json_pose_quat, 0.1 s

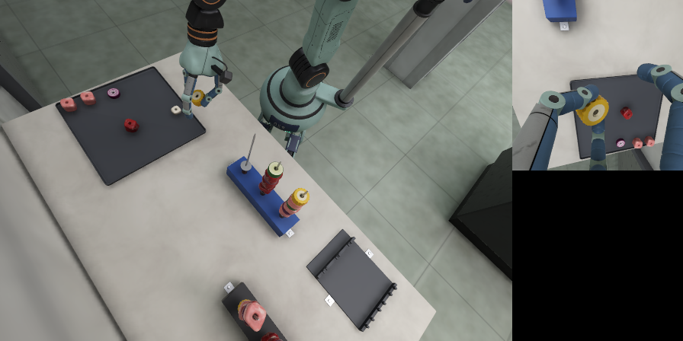R 402 -239 247, 26 5 -96, 45 -89 8, 58, tips 0 -7 146, 50 29 147, -39 24 148. Base. Camera 773 -45 743, -44 0 -90, -32 93 16
{"arm": {"position": [0.402, -0.239, 0.247], "rotation": [0.006, 0.963, 0.234, 0.135], "gripper": 0.058, "thumb": [0.000, -0.007, 0.146], "index": [0.050, 0.029, 0.147], "middle": [-0.039, 0.024, 0.148]}, "base": [0.000, 0.000, 0.000]}

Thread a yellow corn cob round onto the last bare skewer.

{"arm": {"position": [0.426, -0.180, 0.273], "rotation": [0.037, 0.958, 0.238, 0.156], "gripper": 0.043, "thumb": [0.000, -0.003, 0.144], "middle": [-0.031, 0.017, 0.146]}}
